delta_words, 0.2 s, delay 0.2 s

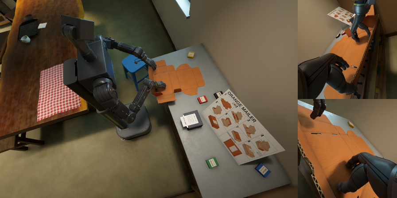R -54 1104 635, -1 100 0, 87 0 50, 49, tips 13 8 105, 18 70 105, 3 70 105, -10 71 102, -23 73 92. L -128 1065 823, 6 100 -3, -89 7 44, 50, tips 12 -8 105, 17 -70 105, 4 -71 105, -10 -71 102, -23 -73 92. Base. Camera 1119, -12 89 43, 99 14 0

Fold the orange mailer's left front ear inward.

R left 1 down 9 near 1 tipnear 1 tipleft 1 open 2t500500500i501503501m500502502r500501500l499501500 L right 33 up 16 near 18 cw 18 close 1t500500500r500499500l500500500 B500500500
